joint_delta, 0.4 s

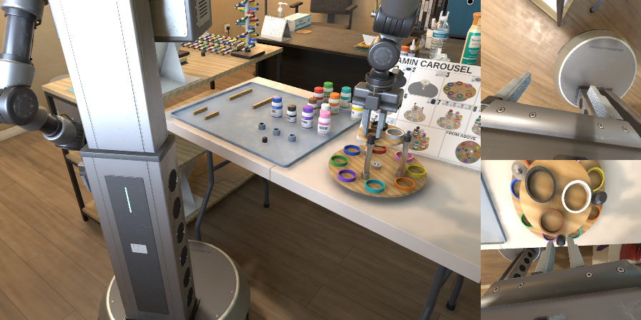R joints 53 117 -122 117 -23 -9 -78, 34 -614 896, 0 0 -100, -41 -91 0, 25. L joints -39 4 -6 91 0 -47 1, 95 248 584, 8 -3 -100, -13 -99 1, 110. Torso joints 836. Base. Camera -934 -457 1373, 84 17 -51, 18 -98 -3

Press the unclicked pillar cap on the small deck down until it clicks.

R500500500500500500500475 B500500500
